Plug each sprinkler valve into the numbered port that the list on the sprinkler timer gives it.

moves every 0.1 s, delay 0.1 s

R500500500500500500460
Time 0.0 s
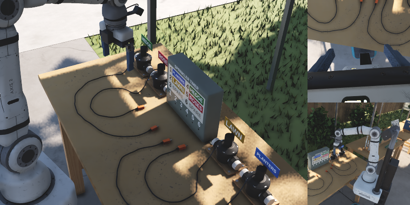C539 R469674516501600500570500428110e413591446

R503502502501501499460
R508504505502502497460
R516508509504504494460
R523512513507506491460
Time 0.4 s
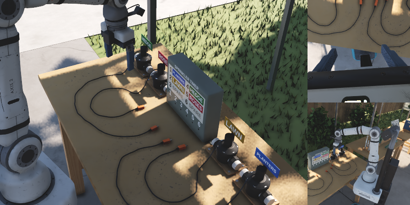C539 R472675517503600502568499427094e413591447

R528516516508508489460
R530517517509508489460
R531517518509508488460
R530516518509508488500
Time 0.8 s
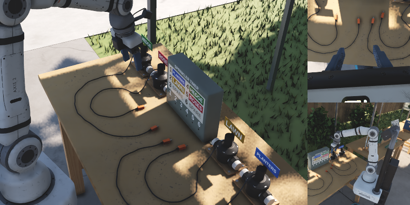C539 R483681524518598512560499420058e416591450

R527514516508508489500
R523512513507507491500
R518509509505505493500
R512506506504503495500
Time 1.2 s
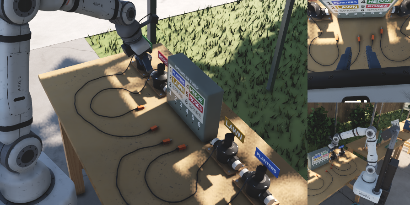C539 R492686529531593519553499415031e420593454

R507503504
R503501502501501498500
hold
hold
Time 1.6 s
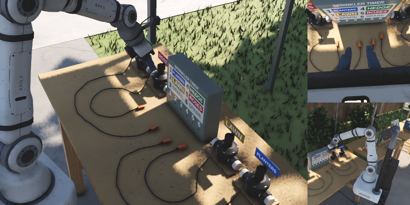C539 R496688531537591521550500413031e421593456

hold
hold
R500503500e500503499
R500507500e500508499
R500514499e500514499
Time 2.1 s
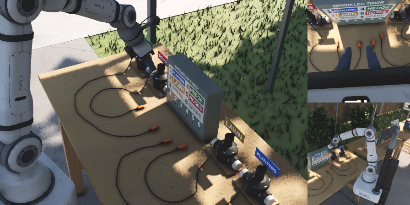C539 R496688531537591521550500413031e421593456

R500518500e500519499
R500524500e500522500
R500528500e501524501
R500529500e502524502
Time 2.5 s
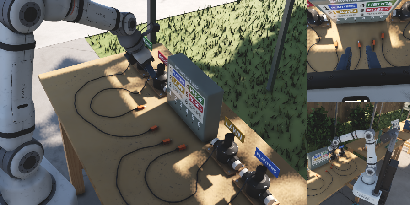C539 R496696531537591521550500413031e421600456

R500525500e501523501
R500521500e500522499
R500520500e499522499
R500522500e500522499
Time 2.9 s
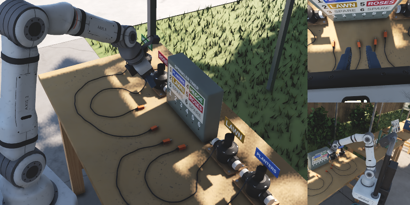C539 R496706531537591521550500413031e421610456

R500523500e500522500
R499522500e500522499
R500522500e500522499
R500522500e500522500
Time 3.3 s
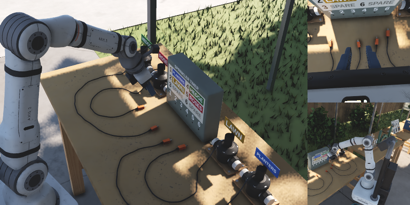C539 R496715531537591521550500413031e421619456

R500521499e500522499
R500521499e500522499
R500521500e500522499
R500522500e500522500
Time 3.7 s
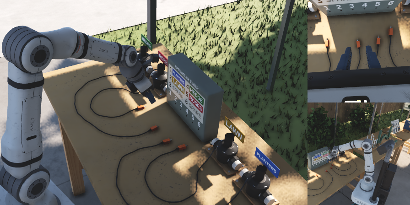C539 R495724531537591521550500413031e421628456

R500522500e500522500
R500522500e500522500
R500522500e500522500
R500521500e500522500
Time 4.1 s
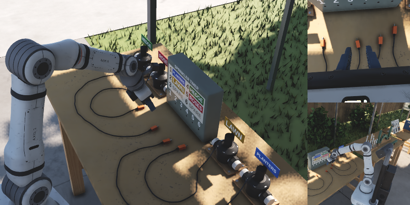C539 R496733531537591521550500413031e421637456

R500519500e499521499
R500514500e498521497
R500508500e498514498
hold
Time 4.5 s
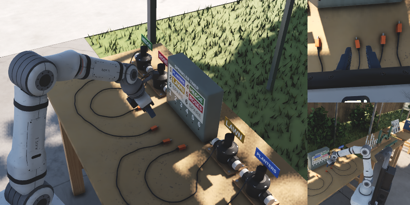C539 R496741531537591521550500413031e421645456

R500500500
hold
hold
hold
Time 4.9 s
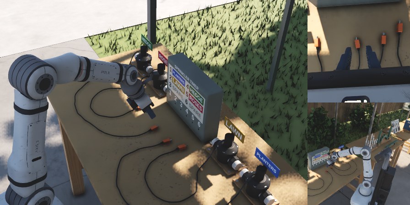C539 R496741531537591521550500413031e421647455

R501510501500498500500
R503520503500495500500
R505531506500493501500
R506536507500492500500
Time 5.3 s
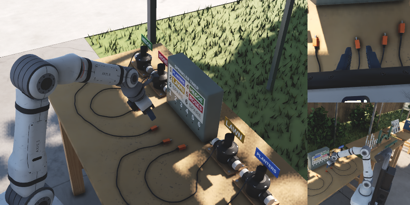C539 R496745532536591522552500415031e422647457

R505535505500493500500
R502529503501495500500
R501521501501498500500
R500516500
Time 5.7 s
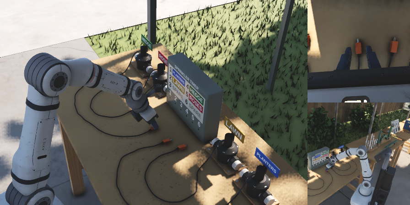C539 R498757534534591525559500420031e429650463

R500509500
hold
R500500500
R500500500500500500468
